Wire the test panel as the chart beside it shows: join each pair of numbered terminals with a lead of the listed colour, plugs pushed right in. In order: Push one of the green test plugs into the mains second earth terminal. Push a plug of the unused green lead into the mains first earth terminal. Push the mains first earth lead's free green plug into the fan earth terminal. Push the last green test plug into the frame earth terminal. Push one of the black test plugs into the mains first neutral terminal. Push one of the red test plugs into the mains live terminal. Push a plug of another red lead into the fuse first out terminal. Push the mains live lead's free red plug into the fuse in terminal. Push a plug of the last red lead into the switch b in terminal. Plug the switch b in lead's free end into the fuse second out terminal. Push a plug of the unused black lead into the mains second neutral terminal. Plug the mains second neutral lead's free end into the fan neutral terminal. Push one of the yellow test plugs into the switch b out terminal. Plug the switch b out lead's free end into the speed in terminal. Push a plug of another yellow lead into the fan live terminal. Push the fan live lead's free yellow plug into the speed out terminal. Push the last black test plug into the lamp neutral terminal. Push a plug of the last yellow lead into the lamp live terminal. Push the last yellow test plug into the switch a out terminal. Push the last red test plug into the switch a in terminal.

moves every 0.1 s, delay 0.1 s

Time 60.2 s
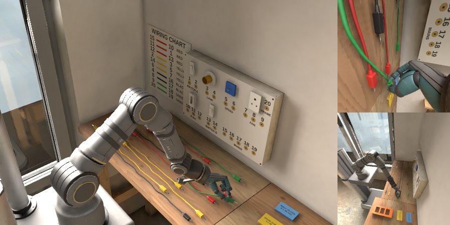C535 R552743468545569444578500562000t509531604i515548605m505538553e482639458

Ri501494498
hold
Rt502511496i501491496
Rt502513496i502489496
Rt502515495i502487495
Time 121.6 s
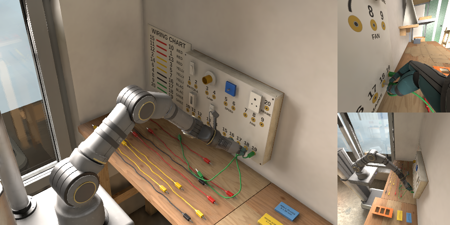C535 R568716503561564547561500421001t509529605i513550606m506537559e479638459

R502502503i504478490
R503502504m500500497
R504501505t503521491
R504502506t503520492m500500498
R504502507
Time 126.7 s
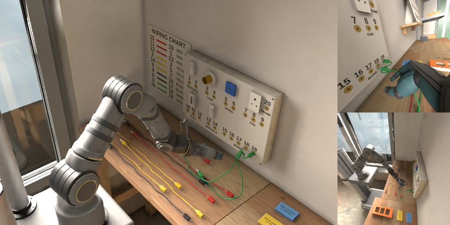C535 R547717501554556563575501434010t513524605i513555605m505537563e471628456

R533492480505486496500
R532501486504489497500
R526505492503492498500
R517506497
hold
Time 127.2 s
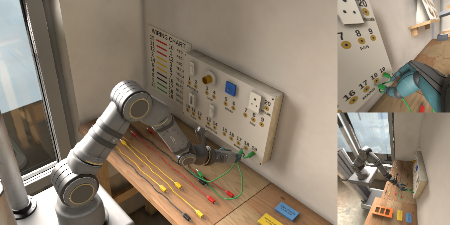C535 R559712493544549575586501449011t513523605i513555605m506537563e478628446

R503501501
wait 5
R500500500
hold
hold
R499506503502503498500
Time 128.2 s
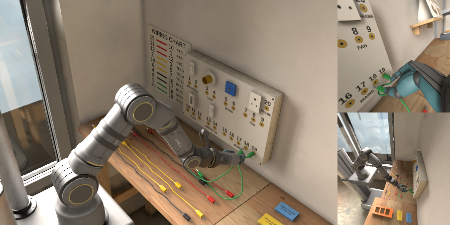C535 R562714493542548577587500451011t513523605i513555605m506537563e480629446

R499512506503506498500
R501515510503505498500
R505513510
R506510510
R506507509
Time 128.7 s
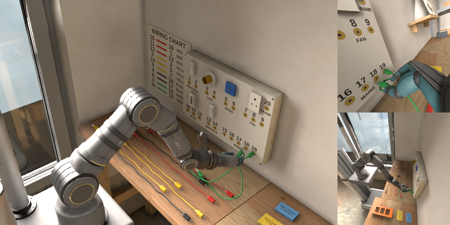C535 R563719496548544576585500447011t513523605i513555605m506537563e482634450

R505504508
R504503507
R504502506
R503501505
R502501504
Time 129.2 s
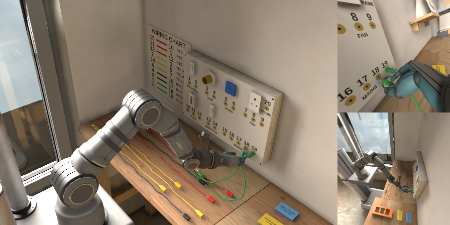C535 R564720499548544576584500446011t513523605i513555605m506537563e484637452

hold
hold
R502503502500495500500t500504499i501497499
R504506500500491500500t500508498i501493498m500500498
R506508499500492501500t500503500i500498500m499500500
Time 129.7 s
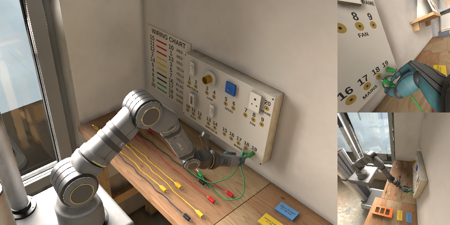C535 R564721499546544577586499449008t513525604i513554605m506537563e484637452

R508508500t500506499i500495499m500500499
R508506501t501510497i501492498m500500497
R506504501t499497500i499505501m500500501
Rt499494501i498510502m500500501
R503501501500499500500t499492502i498513503
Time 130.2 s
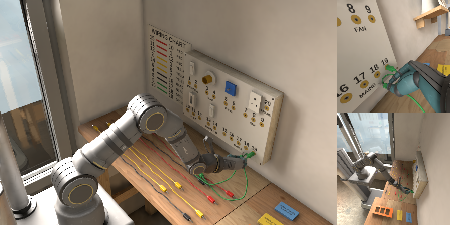C535 R567723499542545579588500453000t513531603i514546603m505537561e487640450

Ri498511502
Ri499509502
hold
hold
hold
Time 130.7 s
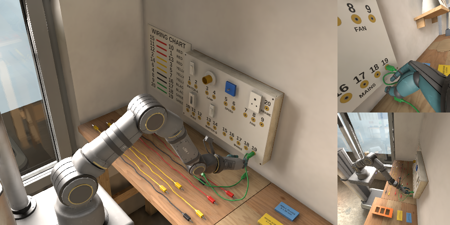C535 R567723499542544579589499453009t512525604i513555606m505537562e487640450

hold
hold
Ri499504500
Ri499503500
hold
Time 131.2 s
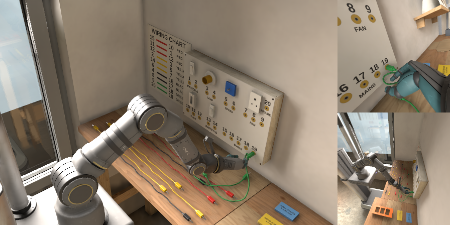C535 R567723499542544579588499453009t512525604i513555606m505537562e487640450

hold
hold
hold
Ri499503500
hold
